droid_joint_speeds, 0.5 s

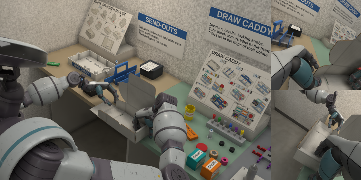R joints 79 28 -61 82 83 -74 -46, 744 -19 877, 0 -8 -100, 0 100 -8, 73, tips 21 11 153, 30 104 155, 6 106 154. L joints 43 41 -17 88 89 -47 19, 778 257 902, 3 -84 -54, -100 -3 -1, 30, tips 21 -33 153, 30 -84 155, 6 -83 154. Torso joints 487. Base. Camera -224 -779 1963, 63 54 -56, 69 -72 7

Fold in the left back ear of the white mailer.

[0.00, 0.00, 0.00, 0.00, 0.00, 0.00, 0.00, 0.31, 0.000, 0.000, 0.000, 0.000, 0.003, -0.002, -0.002, -0.001, 0.000, 0.00, -0.02, -0.03, 0.03, -0.06, 0.03, 0.06, 0.76, 0.000, 0.000, 0.000, -0.002, 0.003, -0.002, 0.000, 0.000, 0.000, 0.000, 0.000, 0.000, 0.000]
